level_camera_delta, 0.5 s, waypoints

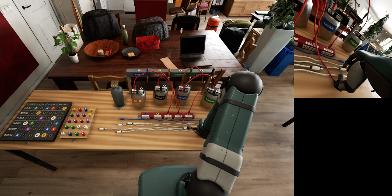R 363 848 446, 0 99 10, 52 -9 85, 14, tips 18 26 106, 17 67 108, 6 43 74. Base. Camera 949, 0 76 65, 100 0 0

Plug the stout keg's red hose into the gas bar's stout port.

R540565486500521509499t500500500i500500500m500500500 B500500500
